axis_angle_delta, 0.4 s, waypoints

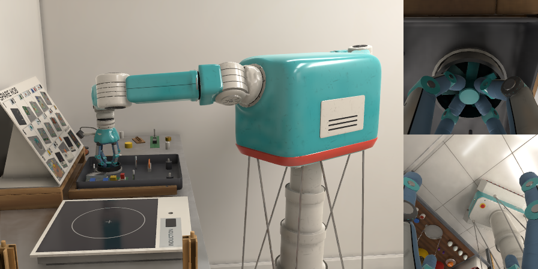R 391 -302 927, -1 1 -100, -93 37 1, 126, tips 0 -73 123, 72 0 123, 0 72 123, -72 0 123. L 482 459 836, -1 -2 -100, 96 27 -1, 19, tips 0 15 122, 17 0 123, 0 -17 123, -15 0 123. Base. Camera -910 1032 1296, 80 -55 -24, -57 -82 0

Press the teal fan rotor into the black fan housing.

right position: 0.0 0.0 0.0
left position: -0.1 0.0 0.0; rotation: -0.11 0.99 0.02 0.3; gripper: 3.3; thumb: 0.0 1.0 0.1; index: 0.6 0.0 0.0; middle: 0.0 -0.5 0.0; ring: -0.9 0.0 0.0
base: 0.0 0.0 0.0
